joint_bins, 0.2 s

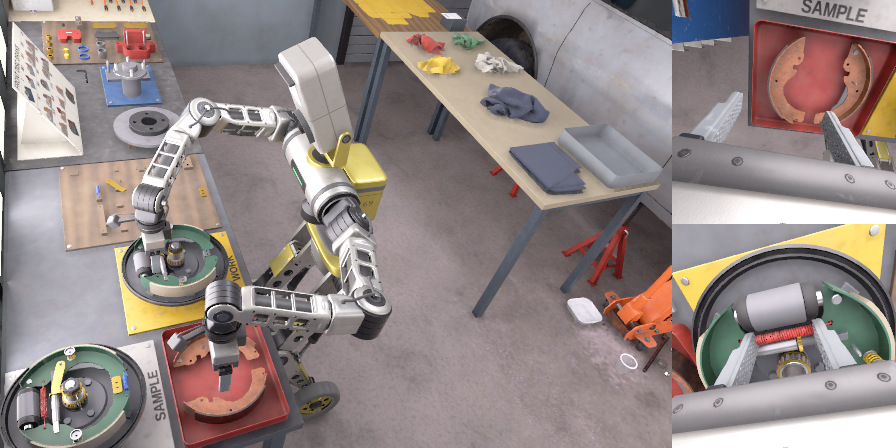R joints 107 -3 -115 62 -63 76 57, 499 45 98, 0 0 -100, 2 -100 0, 63. L joints 126 72 -112 86 -80 103 9, 421 454 206, 0 0 -100, -7 -100 0, 90. Torso joints 363. Base. Camera 572 998 1165, -38 -62 -68, -91 36 18

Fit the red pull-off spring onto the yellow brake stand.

128 128 128 127 129 128 127 173 128 128 128 128 128 128 128 209 128 128 128 128
